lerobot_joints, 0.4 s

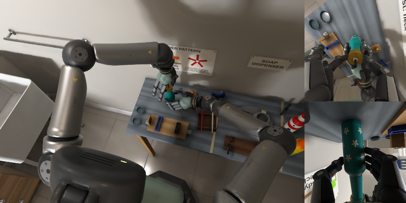R joints 82 28 -121 83 7 23 -16, 587 74 92, 9 91 -42, -99 10 1, 47, tips 0 -35 144, 23 29 146, 0 30 146, -23 28 146. L joints 121 9 -131 86 -56 33 -41, 588 77 206, -1 -1 -100, 89 -45 0, 30, tips 0 25 144, 23 -81 144, 0 -23 146, -23 -81 144. Torso joints 743. Base. Camera 115 -157 1050, 38 30 -88, 37 -92 -15
{"right_j1.pos": 81.6, "right_j2.pos": 27.7, "right_j3.pos": -121.5, "right_j4.pos": 83.4, "right_j5.pos": 7.2, "right_j6.pos": 23.3, "right_j7.pos": -15.7, "right_grip.pos": 37, "right_thumb_x.pos": 0.0, "right_thumb_y.pos": -34.5, "right_thumb_z.pos": 144.2, "right_index_x.pos": 23.0, "right_index_y.pos": 28.6, "right_index_z.pos": 146.2, "right_middle_x.pos": 0.0, "right_middle_y.pos": 30.2, "right_middle_z.pos": 146.3, "right_ring_x.pos": -23.0, "right_ring_y.pos": 28.1, "right_ring_z.pos": 146.2, "left_j1.pos": 121.5, "left_j2.pos": 9.1, "left_j3.pos": -131.4, "left_j4.pos": 86.3, "left_j5.pos": -55.6, "left_j6.pos": 33.3, "left_j7.pos": -40.9, "left_grip.pos": 24, "left_thumb_x.pos": 0.0, "left_thumb_y.pos": 25.5, "left_thumb_z.pos": 144.4, "left_index_x.pos": 23.0, "left_index_y.pos": -80.9, "left_index_z.pos": 143.7, "left_middle_x.pos": 0.0, "left_middle_y.pos": -22.6, "left_middle_z.pos": 146.2, "left_ring_x.pos": -23.0, "left_ring_y.pos": -80.9, "left_ring_z.pos": 143.7, "t1.pos": 742.8, "forward.pos": 0.0, "left.pos": 0.0, "turn_left.pos": 0.0}

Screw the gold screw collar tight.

{"right_j1.pos": 81.4, "right_j2.pos": 27.7, "right_j3.pos": -121.5, "right_j4.pos": 83.2, "right_j5.pos": 7.3, "right_j6.pos": 23.4, "right_j7.pos": -15.8, "right_grip.pos": 26, "right_thumb_x.pos": 0.0, "right_thumb_y.pos": -3.4, "right_thumb_z.pos": 134.2, "right_index_x.pos": 23.0, "right_index_y.pos": 10.0, "right_index_z.pos": 140.4, "right_middle_x.pos": 0.0, "right_middle_y.pos": 11.3, "right_middle_z.pos": 141.3, "right_ring_x.pos": -23.0, "right_ring_y.pos": 11.4, "right_ring_z.pos": 141.4, "left_j1.pos": 121.5, "left_j2.pos": 8.8, "left_j3.pos": -132.1, "left_j4.pos": 85.8, "left_j5.pos": -55.0, "left_j6.pos": 34.1, "left_j7.pos": -93.9, "left_grip.pos": 12, "left_thumb_x.pos": 0.0, "left_thumb_y.pos": 2.3, "left_thumb_z.pos": 135.6, "left_index_x.pos": 23.0, "left_index_y.pos": -77.5, "left_index_z.pos": 145.4, "left_middle_x.pos": 0.0, "left_middle_y.pos": 11.5, "left_middle_z.pos": 130.2, "left_ring_x.pos": -23.0, "left_ring_y.pos": -77.5, "left_ring_z.pos": 145.4, "t1.pos": 744.1, "forward.pos": 0.0, "left.pos": 0.1, "turn_left.pos": 0.0}
